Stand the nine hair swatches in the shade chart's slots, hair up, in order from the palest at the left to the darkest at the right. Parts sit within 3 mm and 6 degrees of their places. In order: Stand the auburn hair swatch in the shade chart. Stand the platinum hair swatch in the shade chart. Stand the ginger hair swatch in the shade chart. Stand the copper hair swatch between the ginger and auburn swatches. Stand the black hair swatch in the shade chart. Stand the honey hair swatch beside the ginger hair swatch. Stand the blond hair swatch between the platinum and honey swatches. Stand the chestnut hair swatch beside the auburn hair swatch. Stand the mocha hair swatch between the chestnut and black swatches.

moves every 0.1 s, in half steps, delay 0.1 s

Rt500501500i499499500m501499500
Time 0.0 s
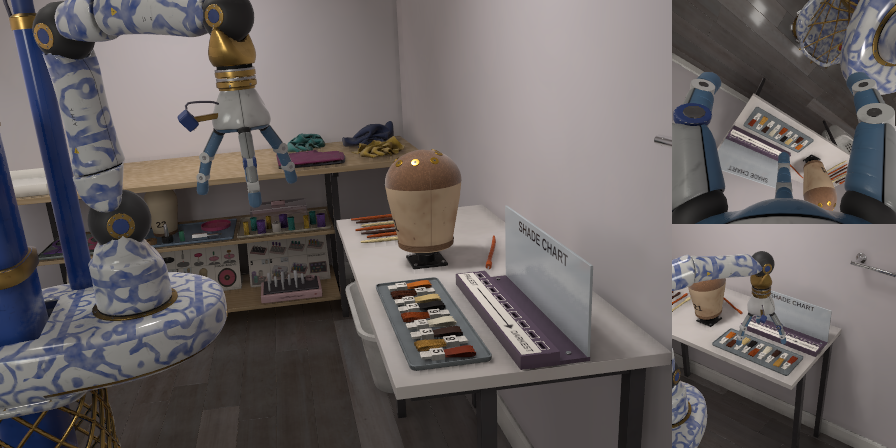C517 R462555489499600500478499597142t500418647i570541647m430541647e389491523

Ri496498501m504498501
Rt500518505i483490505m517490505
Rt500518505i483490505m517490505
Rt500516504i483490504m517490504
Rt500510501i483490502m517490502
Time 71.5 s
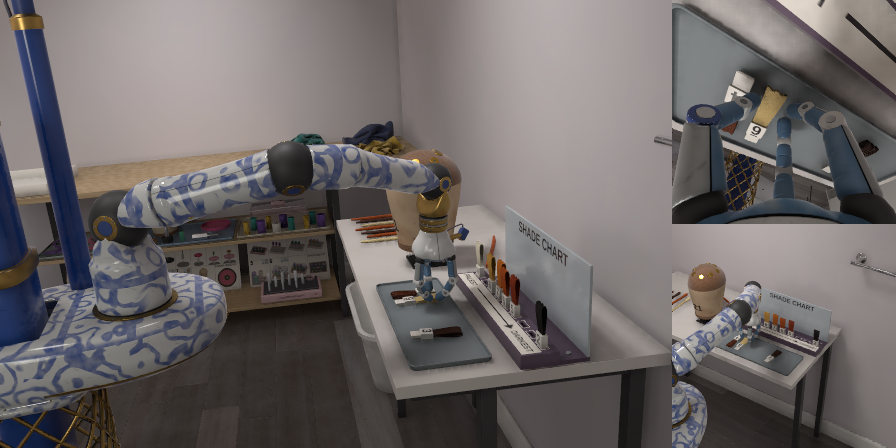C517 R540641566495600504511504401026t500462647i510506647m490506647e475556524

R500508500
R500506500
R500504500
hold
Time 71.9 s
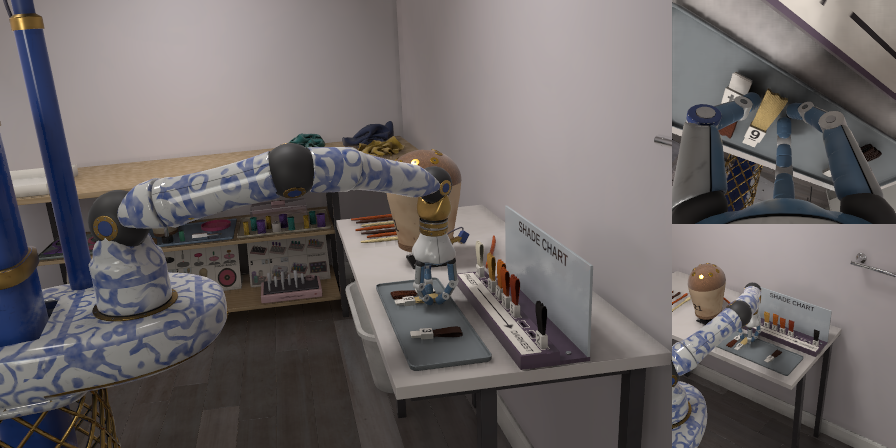C517 R540642566495600504511505401026t500462647i510506647m490506647e475557524

hold
hold
Rt500503501
hold
Rt500504500
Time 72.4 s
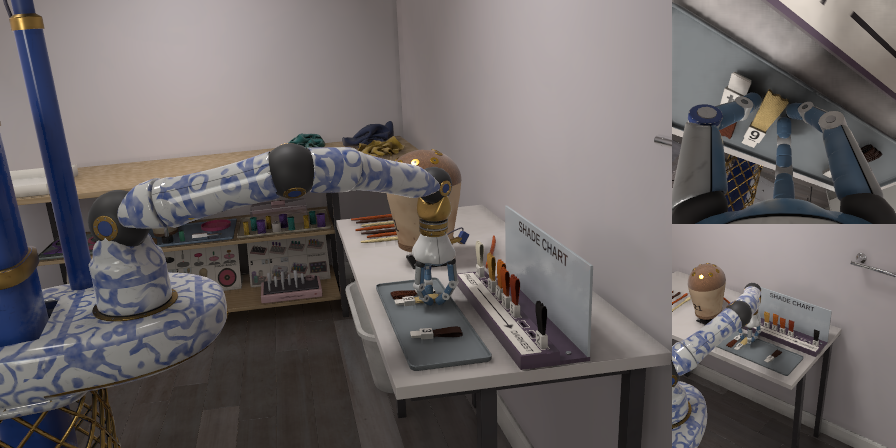C517 R540642566495600504511504401024t500464648i510506647m490506647e475557524

Rt500505500
Rt500505499
Rt500505499i500499500
Rt500506499i500498499
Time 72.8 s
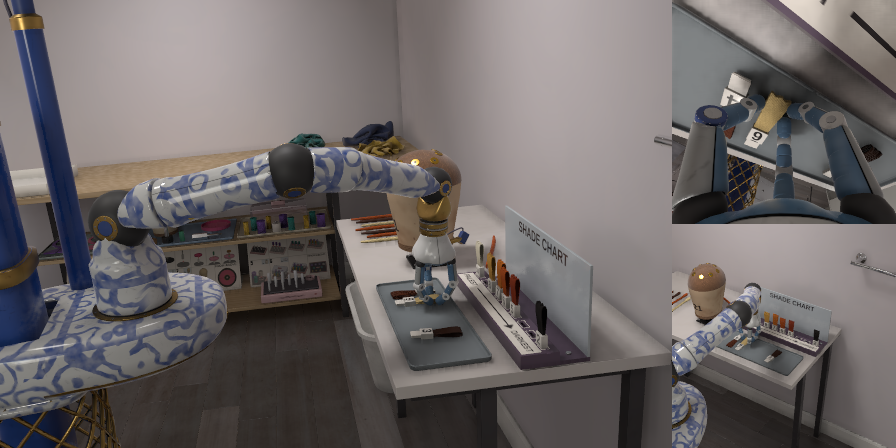C517 R540642566495600504511504401022t500468647i510507647m490506647e475557524

Ri499497499
Rt500506499i499496499m500499500
Rt500506498i498495498m499498500
Rm499497500
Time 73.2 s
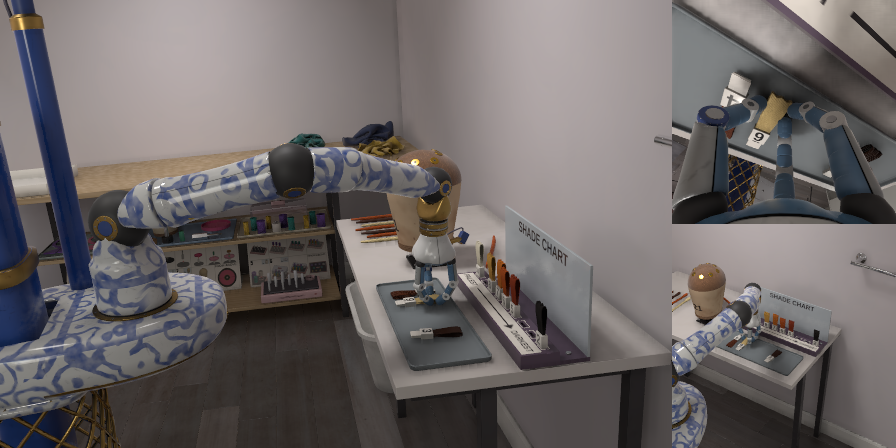C517 R540642566495600504511504401021t500469648i511507647m490507647e475557524

hold
R500496500499500499500
R500480500500500497500
R501462501501500490500
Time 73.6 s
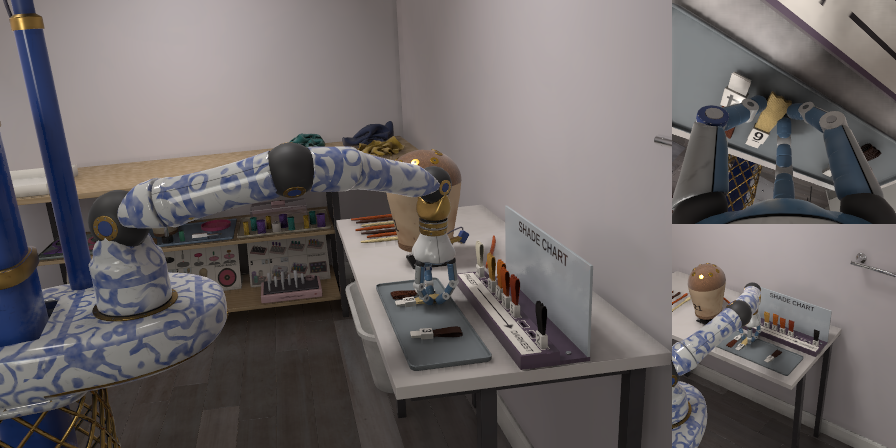C517 R540639566497600504511504401021t500469647i510507647m490506647e475556524

R506448503504500470500
R510438504507502448500
R513442507509502436500
R517454508511500435500
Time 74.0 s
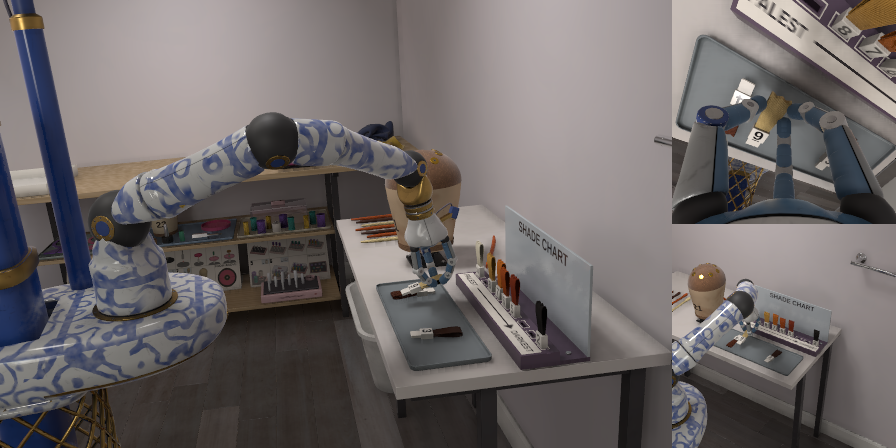C517 R544629567530595507511504401021t500469647i510507647m490506647e466536516

R518466510508498443500
R518474510507500453500
R518478510507500459500e480464534
R520484508507500459500e503504491
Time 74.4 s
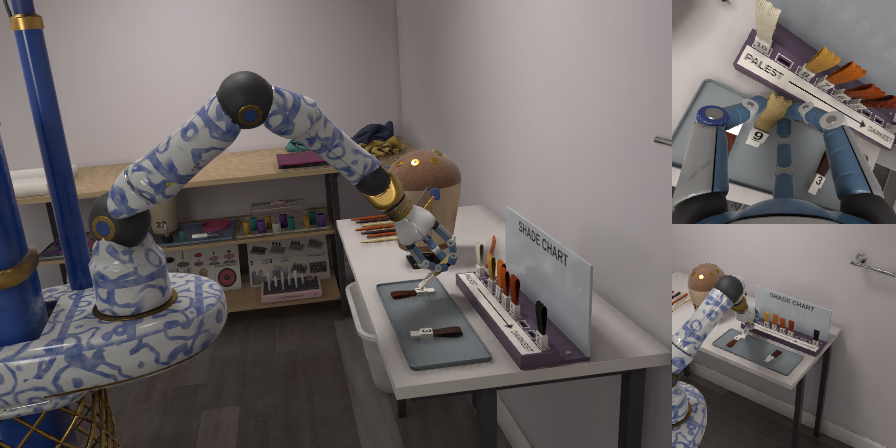C517 R549622569563577511512504401021t500469647i510507647m490506647e459523522

R526488508507500453500
R534486511508500449500
R540486514508500441500
R544492512509502433500
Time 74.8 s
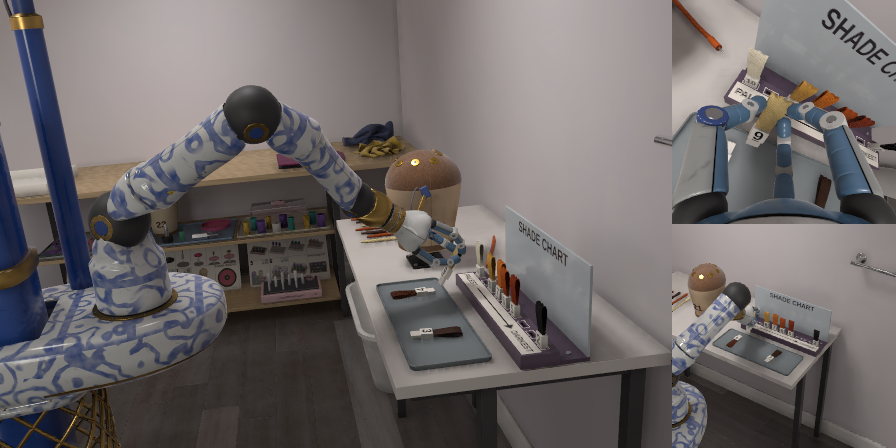C517 R558618572589543514514504401021t500469647i510507647m489506647e465535513

R550498512511502432500
R551504511509502436500
R541506507505502455500
R530506504501502476500
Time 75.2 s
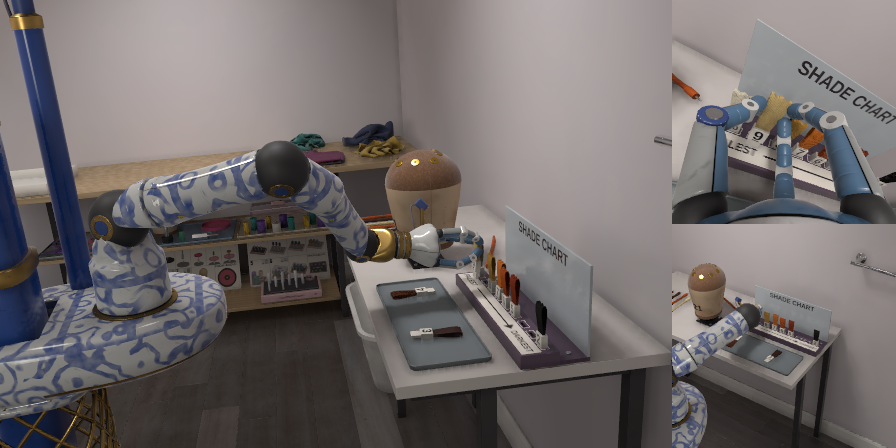C517 R567618574599508515514504401021t500469647i510507647m489506647e474558513

R517504500
R507502499500500497500
hold
hold
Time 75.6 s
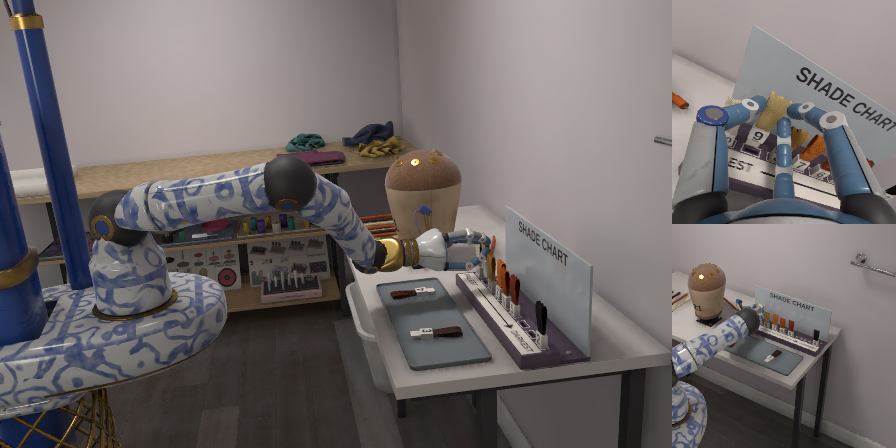C517 R569618574599504514514503401021t500469647i510507647m489506647e474560514

R501506499497502500500
R500510497494502500500
R499510499494502500500
R500508500
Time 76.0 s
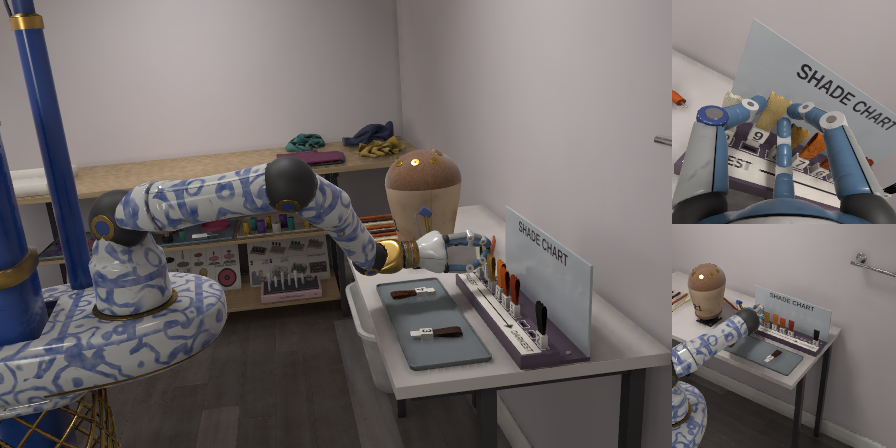C517 R569620574599505513513500401021t500469647i510507647m489506647e475561515

R500510500
R500512500
R500514500
R500516500
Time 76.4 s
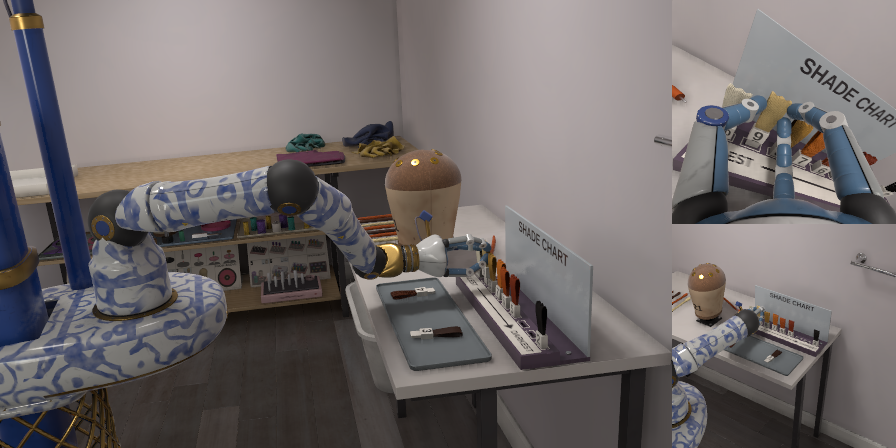C517 R569623574599505513513500401021t500469647i510507647m489506647e475563516

R500518497
R500516497
R500510500
hold
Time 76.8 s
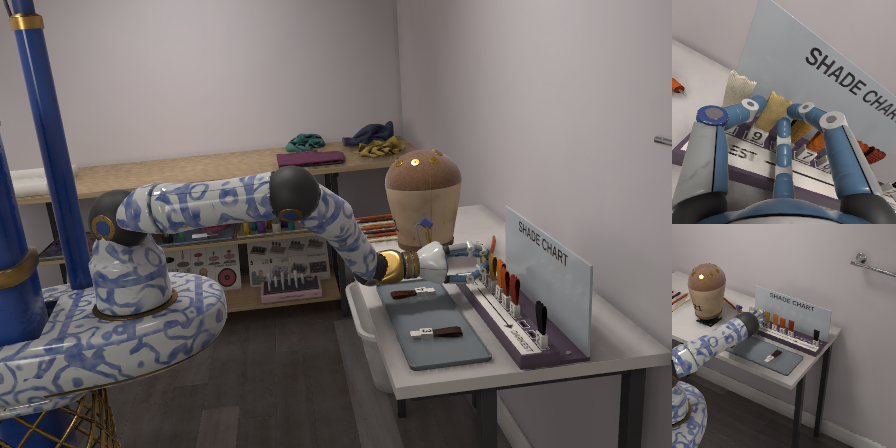C517 R569626574599505513513500401021t500469647i510507647m490506647e476566516

hold
hold
Rt500496500i500499500m500500499
Rt500497500
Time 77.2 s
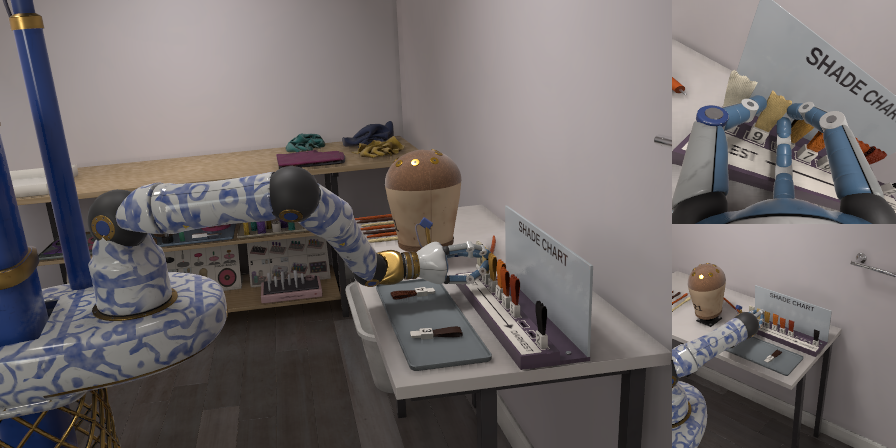C517 R569626574599505513513500401022t500468647i510506647m490506647e476566516

Rt500497500
Rt500497499
Rt500497500m500500501
hold
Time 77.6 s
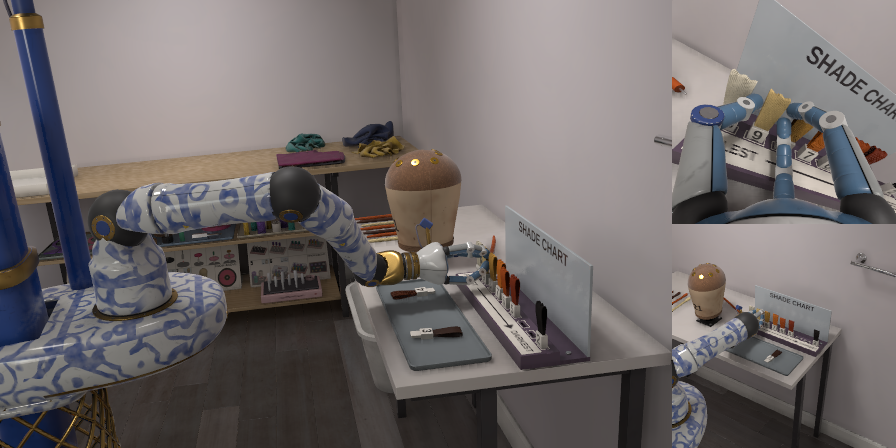C517 R569626573599505513513500401024t500463647i510506647m490506646e476566516

Rt500499500
hold
hold
hold
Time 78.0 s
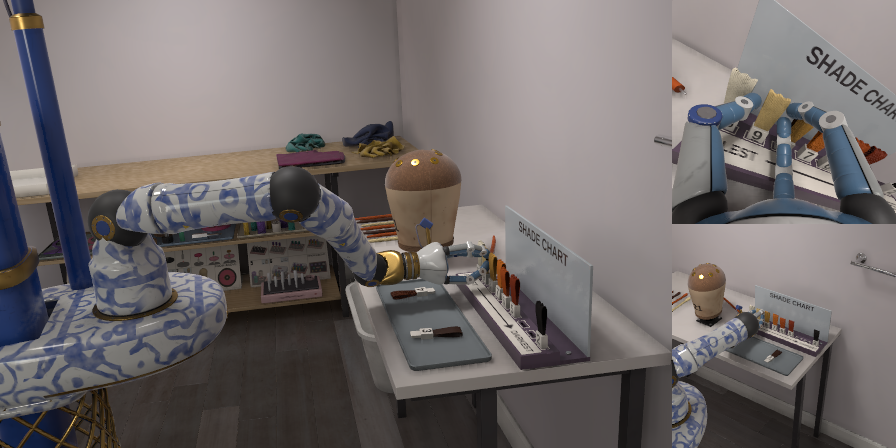C517 R569626573599505513513500401025t500462647i510506647m490506647e476566516

Re502482521
Re502466541
Re500462551
R497498500e499468547
